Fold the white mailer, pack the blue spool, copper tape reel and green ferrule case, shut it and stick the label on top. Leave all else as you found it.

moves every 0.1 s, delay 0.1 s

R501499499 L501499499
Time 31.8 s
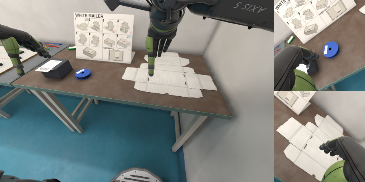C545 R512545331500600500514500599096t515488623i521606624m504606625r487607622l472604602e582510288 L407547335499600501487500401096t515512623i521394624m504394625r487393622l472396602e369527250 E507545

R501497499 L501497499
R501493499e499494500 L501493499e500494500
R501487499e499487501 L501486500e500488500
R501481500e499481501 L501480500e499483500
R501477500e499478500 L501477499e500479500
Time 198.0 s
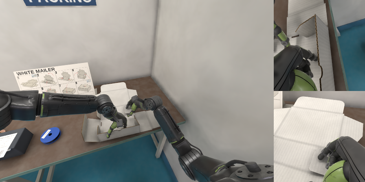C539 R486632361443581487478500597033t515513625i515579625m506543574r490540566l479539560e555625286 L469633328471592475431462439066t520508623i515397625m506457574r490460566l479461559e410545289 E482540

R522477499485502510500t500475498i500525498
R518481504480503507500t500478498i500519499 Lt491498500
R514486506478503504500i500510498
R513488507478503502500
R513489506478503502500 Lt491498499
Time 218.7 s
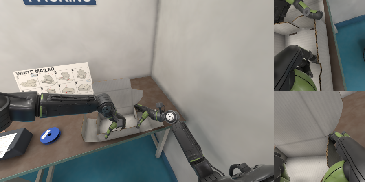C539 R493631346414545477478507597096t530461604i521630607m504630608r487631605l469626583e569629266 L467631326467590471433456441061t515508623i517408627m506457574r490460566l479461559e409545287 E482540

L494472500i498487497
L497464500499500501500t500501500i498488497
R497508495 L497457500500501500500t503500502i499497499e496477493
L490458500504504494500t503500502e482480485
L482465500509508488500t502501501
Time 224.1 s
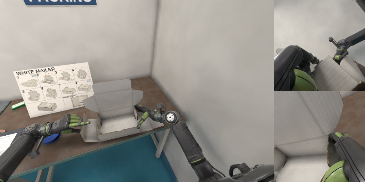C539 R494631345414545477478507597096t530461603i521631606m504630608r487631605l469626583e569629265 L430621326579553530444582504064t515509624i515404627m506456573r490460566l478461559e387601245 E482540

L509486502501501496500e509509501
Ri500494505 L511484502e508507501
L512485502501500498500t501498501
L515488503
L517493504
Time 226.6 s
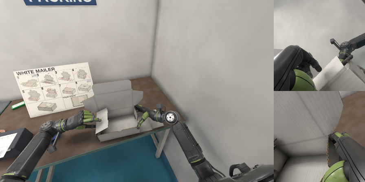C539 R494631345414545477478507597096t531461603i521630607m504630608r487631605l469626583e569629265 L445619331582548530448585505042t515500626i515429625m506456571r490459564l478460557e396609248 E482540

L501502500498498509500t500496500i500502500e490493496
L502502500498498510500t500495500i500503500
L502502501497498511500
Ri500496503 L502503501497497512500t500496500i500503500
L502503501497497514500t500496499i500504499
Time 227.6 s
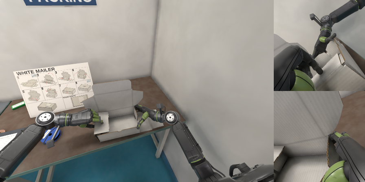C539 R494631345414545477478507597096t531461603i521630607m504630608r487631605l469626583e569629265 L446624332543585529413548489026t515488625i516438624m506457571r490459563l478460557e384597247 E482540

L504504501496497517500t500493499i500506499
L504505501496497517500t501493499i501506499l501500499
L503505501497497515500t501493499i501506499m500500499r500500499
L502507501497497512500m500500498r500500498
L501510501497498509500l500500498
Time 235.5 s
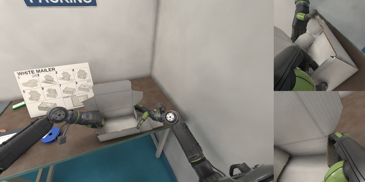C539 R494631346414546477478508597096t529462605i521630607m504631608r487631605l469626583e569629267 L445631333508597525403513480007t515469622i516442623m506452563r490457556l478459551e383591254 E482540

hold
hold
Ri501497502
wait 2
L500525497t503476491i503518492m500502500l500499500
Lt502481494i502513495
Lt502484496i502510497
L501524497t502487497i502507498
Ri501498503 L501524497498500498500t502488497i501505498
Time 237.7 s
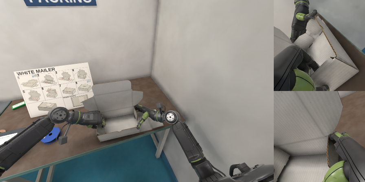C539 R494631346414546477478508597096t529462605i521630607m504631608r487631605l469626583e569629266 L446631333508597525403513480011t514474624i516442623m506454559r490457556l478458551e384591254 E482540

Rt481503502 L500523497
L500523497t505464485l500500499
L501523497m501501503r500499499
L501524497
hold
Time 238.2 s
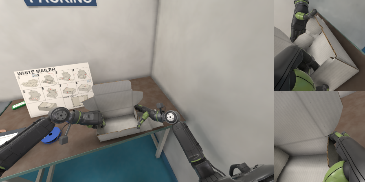C539 R494631346414546477478508597096t528462605i521630607m504631608r487631605l469626583e569629267 L446632334507596525403513480008t515474624i518447622m506454560r490457557l478459551e384591255 E482540

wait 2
L501524497497501499500t505462483i503521488
L501524497497501500500
L500524497497501501500
L500523497497501501500
L500523497497501501500
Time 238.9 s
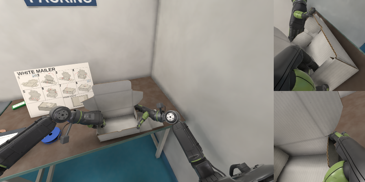C539 R494631346414546477478508597096t528462605i521630607m504631608r487631605l469626583e569629267 L446632334504597524403509479007t515473623i517447621m506455559r490457556l478459551e384590256 E482540

L500523496497501502500
L499523496497501502500
L499522496497501501500m500500504
L499522496497501501500
L499522496497501501500
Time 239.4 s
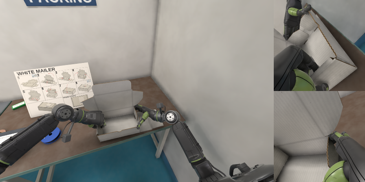C539 R494631346414546477478508597096t528462605i521630607m504631608r487631605l469626583e569629266 L445632333496597522402501480005t515471623i517449621m506455559r490457556l478459551e385589258 E482540

L499521496497501500500
Ri501497502 L499521496498501499500i504518489
hold
hold
Rt481503502 L499522497498500499500t505465485
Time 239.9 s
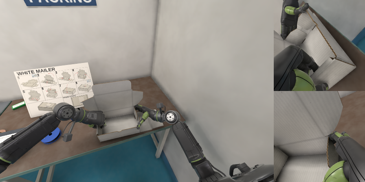C539 R494631346414546477478508597096t528462605i521630607m504631608r487631605l469626583e569629266 L445632333493597522402497480004t515471623i517449621m506455558r490457556l478459551e385588259 E482540

L499523497497500500500
L499523496497501501500
L499524496497501501500
Ri501498502 L499524497497501501500
L499525497497501501500
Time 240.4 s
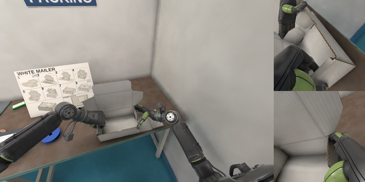C539 R494631346414546477478508597096t528462605i521630607m504631608r487631605l469626583e569629267 L445633334489597521402493480002t515470623i518450620m506455558r490457556l478459551e386588261 E482540

hold
Rt480503502
Li503516491
hold
Li503515491
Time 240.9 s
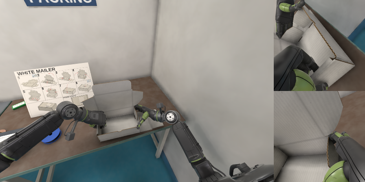C539 R494631346414546477478508597096t528462605i521630607m504631608r487631605l469626583e569629267 L445633334487597520402491480002t515470623i518451620m506455557r490457556l478459551e386587262 E482540

Ri501497502
Ri501496503 Lt504469487i502513492
Lt503475491i501507496
L499524496t502479493i500503498
R499508499 Lt502482495i500501500
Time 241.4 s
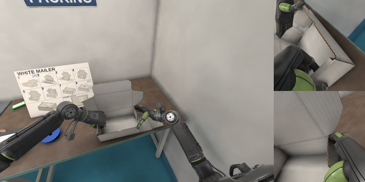C539 R494631346414546477478508597096t528462605i521630607m504631608r487631605l469626583e569629267 L445633334487597520402491480002t515470623i518451620m506455557r490457556l478459551e386587262 E482540

R498508500 Lt502484496i500499501
L499524496t502485496i500498501
Lt502486497i500497501
Lt502486497
Rt480503503 Lt502486497i500497501
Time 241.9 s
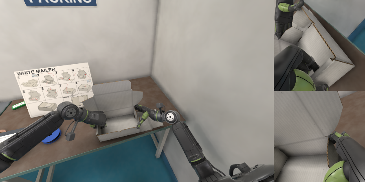C539 R494631346414546477478508597096t528462605i521629607m504631608r487631605l469626583e569629267 L445634334487597520402491480005t515472624i518448621m506456556r490457556l478459551e386588261 E482540

Lt502487497
hold
Ri502497502 Li499499500
Ri502497501
R499501502500500500500t479503501 L499501502500500500500
Ri501498501
Rt482502501 Lt501485496i500503499
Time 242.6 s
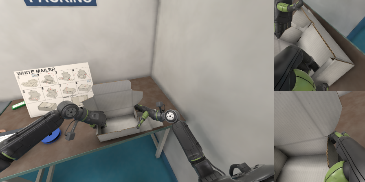C539 R494630346414545476478511597096t523463606i522628607m504631608r487631605l469626583e569629267 L445633333485597519403489480006t516471624i517445622m506455559r490457556l478459551e387587261 E482540

Rt483503501
Ri501499501 Li501504499
hold
Rt483503501 Li500502500
R500506498t483503501 L501507500
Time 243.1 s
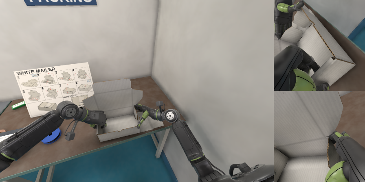C539 R494629346414545476479511597096t521463606i521629607m504631608r487631605l469626583e570629267 L445633333486597520402490480005t517471624i517447622m506454559r490457556l478459551e387587261 E482540

R500510498506498501500i501499502 L502515499500500497500
R500513497507498501500 L503521499500500496500
R500513498506498500500t483503501 L502521498
Rt482503501i501497502 Lt500483496i500501500
R499511499 L501520498
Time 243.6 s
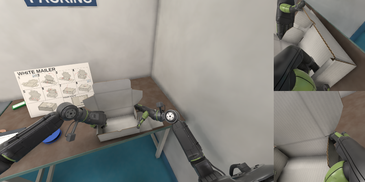C539 R494630347414545476478508597096t526462605i522631606m504631608r487631605l469626583e569629268 L446634334488597522402493480007t516474624i517448622m506455558r490457556l478459551e386588261 E482540

Rt481503502
Ri500496502
hold
R500501502500500500500 L500501502500500500500
hold
Rt483503501i499497502 L501503503t500484496i500501499
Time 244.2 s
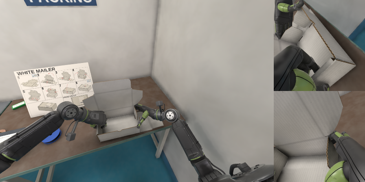C539 R494629347414546476479511597096t521463606i521629607m504631608r487631605l469626583e570628268 L446633334487597521403491480006t517472625i517448622m507454559r490457556l478459551e387588261 E482540

Rt482503501 Li500502499
R500504498i500498502 Lt499485496
hold
L501505501
R500509497505498501500 L502511499499501498500
R499513496507498501500i501498502 L502519497499501497500
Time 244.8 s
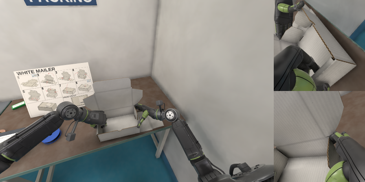C539 R494629347414545476479511597096t520463606i520630607m504631608r487631605l469626583e570628268 L446633334487597522402492480006t517472625i517448622m507454559r490457556l478459551e387588261 E482540

R499514496 L502520497t500484496
R499513496505498500500t482503501i502498502 Li500499500
Rt478503501i502497503 Lt500482495i500499500
hold
Ri501496503
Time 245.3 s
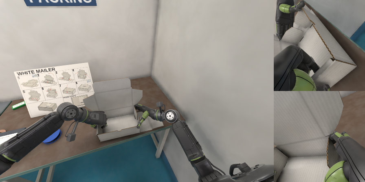C539 R494630347414546477478508597096t526463606i522631607m504631608r487631605l469626583e569629268 L446634334488597522402493480008t516474625i517448621m506455558r490457556l478459551e387589261 E482540

Ri500495503
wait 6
Ri500496502
hold
hold
hold
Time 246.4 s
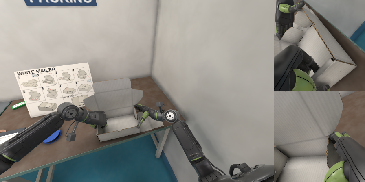C539 R494630347414546476478509597096t526463606i521629607m504631608r487631605l469626583e569629268 L446634334488597522402492480008t516474625i517448621m506455558r490457556l478459551e387589261 E482540

hold
Ri500497503
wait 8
Rt476504501
hold
hold
Ri500496502
hold
hold
Ri500497502
hold
Ri500498502
hold
hold
hold
hold
hold
L500519498t501478494i501504499
R498511497 L499519498498501499500t502466487i503515492m501500506r500501501l501500501
Rt476505502 Lt504457481i505522487
Li504520488
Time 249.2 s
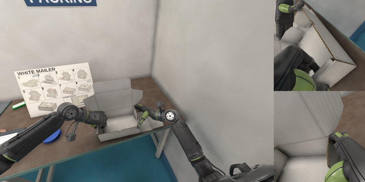C539 R494630347414546477478508597096t525462605i521630607m504631608r487631605l469626583e569629268 L446634334487597522402491480005t516474625i518451620m506455557r490457556l478459551e387588262 E482540

Lt504457480i504520488m500500506r500499499
R499501502500500500500 L499501502500500500500l500499499
Ri501497503 Lt504457480
Lm500500504
hold
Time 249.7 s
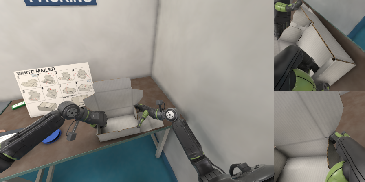C539 R494629347414546476479512597096t518463606i520629608m504631608r487631605l469626583e570628268 L446633334485597521403489480002t517471624i518454620m506455559r490457556l478458551e387588261 E482540

hold
R500505497i501498501
R500505496
R500505496 L501505501
R501505495i502498501 L501508501
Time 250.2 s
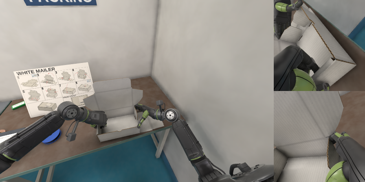C539 R494629346414545476479512597096t518463606i520630607m504631608r487631605l469626583e570628268 L446633334485596522403490480002t517471625i518454620m506455559r490457556l478458551e387588261 E482540

L501510501
L501512500
L501515500
L501517500
Ri502497503 L501519500
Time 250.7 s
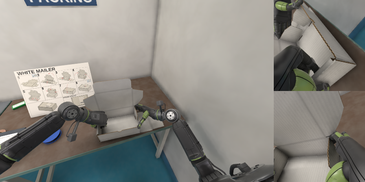C539 R494629346414545476479512597096t518463606i521630606m504631608r487631605l469626583e570628268 L446634334485596523403489480002t517472625i518454619m506455558r490457556l478458551e387588261 E482540

L501521500
Ri502496503
hold
hold
hold
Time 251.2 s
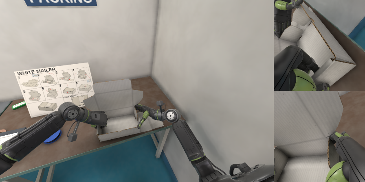C539 R494629346414545476479512597096t518463606i521630607m504631608r487631605l469626583e570628268 L446634335485596523403489480002t517472625i518455619m506455558r490457556l478458551e387588262 E482540

L499516498
L498510497
Ri502497502 L498506498
R499505498 L498502498
R497505498 L496502498
R494505497 L493502497
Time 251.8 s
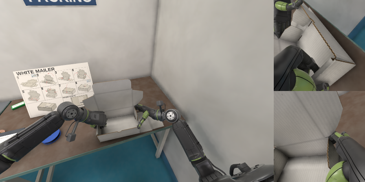C539 R494629345414545476479512597096t518463606i522629608m504631608r487631605l469626583e570628267 L445633333485596522403489480002t516471624i518453620m506454560r490457556l478458551e386588260 E482540

R488505497504497500500 L487502496500499498500
R481505496t483505502i501499501 L481503494500498498500i504520487
R476505495504497501500 L475503494500497498500
R473505494504496501500 L472503494
R473505495i501499501 L472503494500498498500
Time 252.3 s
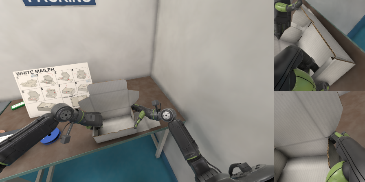C539 R487629345415545474477512596096t517463606i522629607m504631608r487631605l469626583e566629269 L439633331484596521403489478002t517471624i518453620m506454560r490457556l478458551e383587256 E482540

R473505495504497500500i501499501 L473503494500497498500
R476505495504497500500 L475503494
R479505495504497501500 L478503495500498498500
R484505495 L482503496
R489505496i501498501 L487503497
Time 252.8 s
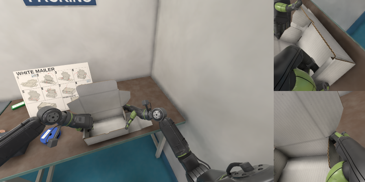C539 R475629344416545469472512595096t517463606i521630607m504631608r487631605l469626583e558629273 L428633328484596521404489474002t517471624i518453620m506454560r490457556l478458551e378586249 E482540

hold
L494503499
hold
hold
R500503501497498498500i501499501 L496502500
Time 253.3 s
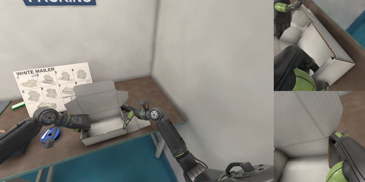C539 R473629344416545469472512595096t517463606i521629607m504631608r487631605l469626583e557629273 L426633328483596521404489474002t517470624i518453620m506454560r490457556l478458551e377585248 E482540

R505500505492497496500 L497501500t503460481i505521486
R514497509495498497500 L498500500
R525495511t491504502i499501500 L499498499500499497500t501469488i503516490
R533488511t498502501i499501499 L499495497499496498500t500489497i501506497m500500501
R537482511501500501500t510497499 L499493494497494500500t500502500i500499500
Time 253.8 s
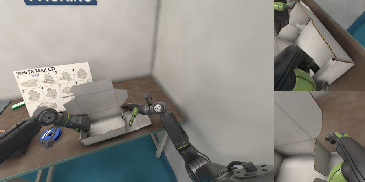C540 R484627348419546463470522593096t502468608i521629608m504631608r487631605l469626583e564626279 L426633327484597519405490471003t516470624i518452621m506454560r490457556l478458551e378585247 E482540

R535481510t512496498 L500494495498495501500t501503499i500497500
R528484509t510496498 L502497498499498501500t501504499i500495500
R516490505t505498499 L502499500499499502500t500514499i498476504m500502504r500502503l500502503
L502499501t499525499i497465505m500502508r500501503
L502499500499500502500t499520500i498470504m500502509r500502506l501502506
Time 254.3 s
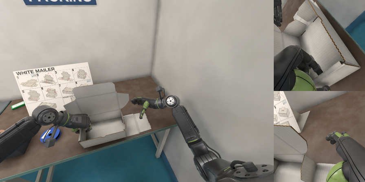C539 R495620352419545463470522593096t515464606i521629607m504631608r487631605l469626583e570623282 L426632326480597515407486467020t516481624i517437623m506455563r490458557l478459552e378584248 E482540

L502499499499500503500t499510500i499483501m500500506r500501503l500500504
L502499499500500503500t499501501i500494500m500500506l500500502
L502499500500499502500i500497500r500502503l500500502
L502500500499499502500t500498500
L502500500499500503500t500499500r500501503
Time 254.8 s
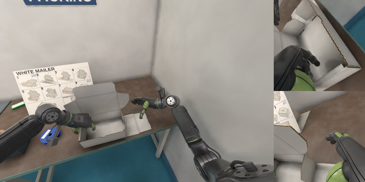C539 R495620352419545463470522593096t515464606i521629607m504631608r487631605l469626583e570623282 L427631327476596514408482466046t515496625i515413626m506456573r490460563l478460557e378584250 E482540

L502499500499500503500r500500502l500500501
L503499500499499502500
L503499499500499502500r500499501l501500501
L502499499500499503500l501501501
L501499499499500503500
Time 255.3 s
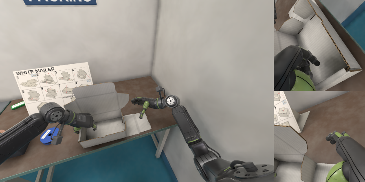C539 R495620352419545463470522593096t515464606i521629607m504631608r487631605l469626583e570623282 L428632327471595512409477465046t515495625i515412626m506456574r490460566l479460559e380584252 E482540

L502500499499500502500
L502504499e501499502
L502509498e500500500
L501512498e501504499
L501512498
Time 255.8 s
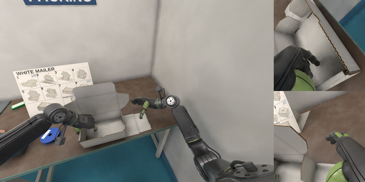C539 R495620352419545463470522593096t515464606i521629607m504631608r487631605l469626583e570623282 L428635326469594511410474465046t515495625i515412626m506456574r490460566l479461559e380584253 E482540

L501511499
L500513499t500495500i500503500
L499514498t501488500i501507500m500500497r500500497l500500498
Lt501488500
Lt502493501i501503501m500500497r500500497l501500497
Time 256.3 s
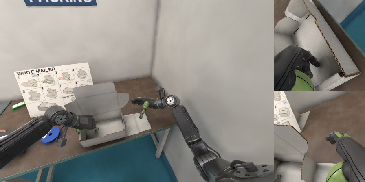C539 R495620353419545463470521593096t515464606i521629607m504631608r487631605l469626583e569623283 L429636328471595513409477465042t514493624i514416625m506456572r490460564l479461558e380585254 E482540

Lt501497501i501501501m500500497r500500497
Lt501499501i501499501m500500497l500500498
Lt501499500i501498500r500499498l500499498
Ll500499499
Lt501498500i500497500m500500501r499499501l500499501
R501500501 Lt501499500m500500502l500500502
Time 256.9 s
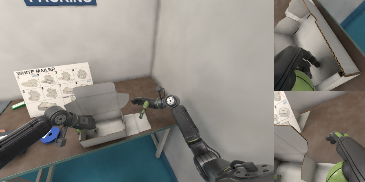C539 R495620353419545463470521593096t515464606i521629607m504631608r487631605l469626583e569623283 L429636328472595513409478465044t514495624i515416625m506456568r490459561l479460555e380585253 E482540

Lt501499501m500500503r500500502
Li501496501r500501502
Lm500500502l500501501
Li501495500
Lm500500501r500500501l500500501
Rt500501500i500499501m500499501
Rt500505505i498494506m500484506r500491505l500498502 Lm500500501
Rt501512511i496486513m500441502r500454510l501481516
